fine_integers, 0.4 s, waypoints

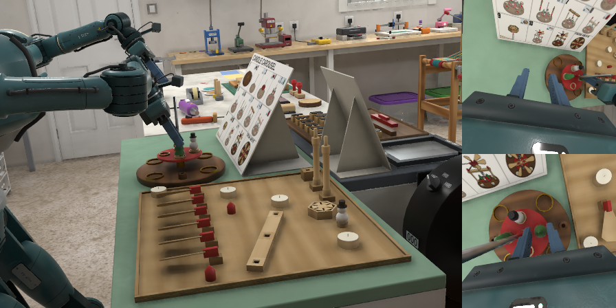R 452 118 104, 44 -2 -90, -1 -100 2, 30. L 430 379 225, 54 -24 -81, -13 -97 20, 38. Base. Camera 429 -1167 450, 12 95 -29, 99 -14 -8
45163,11767,10353,30406,-69,7076,2953,43011,37893,22523,27855,-1029,8412,3820,0,0,0

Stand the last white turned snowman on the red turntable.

45470,9213,13614,30368,-67,7298,3565,42982,37909,22532,27851,-1031,8420,3820,4,5,1
